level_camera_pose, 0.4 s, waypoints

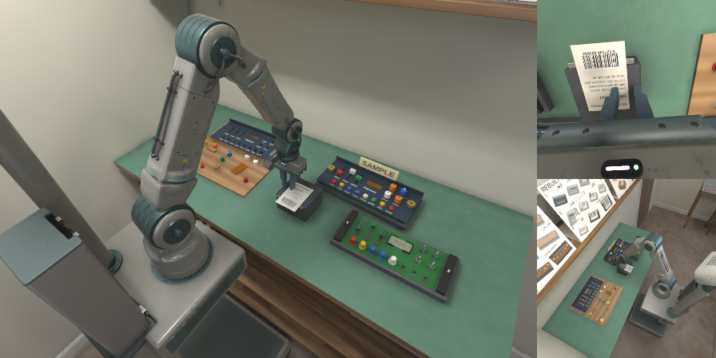R 22 720 722, 0 100 0, -80 0 60, 23. Base. Camera 820, -4 69 72, 100 6 0
R506680431500600500420500560023 B500500500

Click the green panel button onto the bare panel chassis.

R478680456500600500420500560023
